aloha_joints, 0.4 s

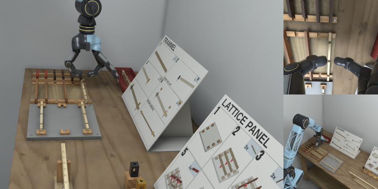R joints 13 32 6 109 -6 38 14, 679 -86 55, 1 -1 -100, 96 -29 1, 16, tips 0 -21 158, 30 125 157, 0 18 161, -30 124 157. Torso joints 490. Camera 115 -1386 569, 51 78 -38, 86 -50 11
[0.219, 0.566, 0.106, 1.909, -0.100, 0.663, 0.245, 0.10, 0.000, -0.021, 0.158, 0.030, 0.125, 0.157, 0.000, 0.018, 0.161, -0.030, 0.124, 0.157, 0.490]

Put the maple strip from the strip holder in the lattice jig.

[0.265, 0.596, 0.121, 1.926, -0.126, 0.624, 0.235, 0.10, 0.000, -0.021, 0.158, 0.030, 0.124, 0.158, 0.000, 0.018, 0.161, -0.030, 0.124, 0.157, 0.490]
